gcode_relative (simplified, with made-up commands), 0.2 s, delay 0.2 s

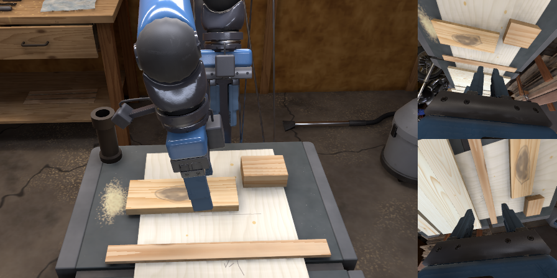R 653 -359 171, 7 15 -99, -91 41 0, 62. L 521 -259 179, 39 -15 -91, 36 93 0, 20. Camera 1059 -526 599, -72 32 -61, 40 91 0

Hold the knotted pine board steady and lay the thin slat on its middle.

G4 P0
